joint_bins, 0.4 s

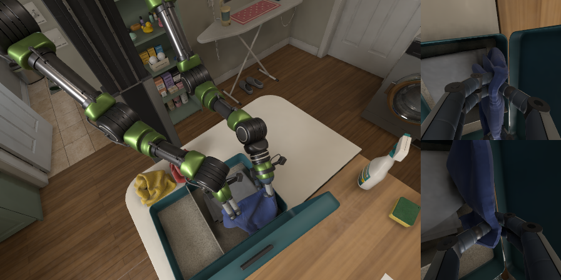R joints -21 39 52 10 -97 29, 703 12 191, 50 2 -87, 86 -17 49, 0, tips 0 -6 141, 12 10 147, -12 12 145. L joints -4 22 75 17 -45 159, 718 144 192, 23 -9 -97, 92 -31 25, 1, tips 0 15 144, 12 -3 146, -12 -3 146. Torso joints 841. Base. Camera 873 -97 895, -53 27 -81, 60 79 -13

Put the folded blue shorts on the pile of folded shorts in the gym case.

128 128 116 131 134 126 0 128 128 128 128 128 128 128 128 128 128 120 126 134 138 122 0 128 128 128 128 128 128 128 128 128 128 128 128 128
